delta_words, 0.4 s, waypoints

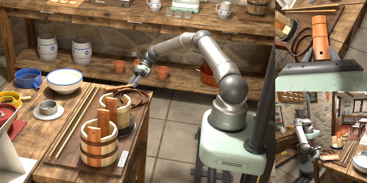R 11 995 1777, -52 66 -55, -38 40 83, 53. Base. Camera 1042, 2 50 86, 100 -4 0

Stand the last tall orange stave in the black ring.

R left 9 up 55 near 38 tipnear 9 cw 15 tipright 18 close 10 B500500500
